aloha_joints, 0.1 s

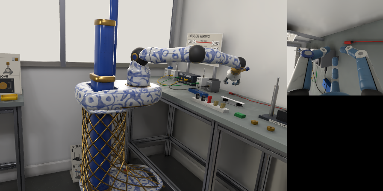R joints 62 81 77 70 -24 48 111, 700 -113 949, 51 65 -56, -36 -43 -83, 30, tips 0 -23 146, 20 12 147, -19 11 147. Torso joints 524. Base. Camera -555 -1274 1190, 45 86 -23, 89 -44 7
[1.080, 1.407, 1.341, 1.228, -0.422, 0.846, 1.932, 0.21, 0.000, -0.023, 0.146, 0.020, 0.012, 0.147, -0.019, 0.011, 0.147, 0.524, 0.000, 0.000, 0.000]

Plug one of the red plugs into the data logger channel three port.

[1.013, 1.484, 1.342, 1.021, -0.437, 0.992, 1.828, 0.21, 0.000, -0.023, 0.146, 0.020, 0.012, 0.146, -0.020, 0.011, 0.147, 0.525, 0.000, 0.000, 0.000]
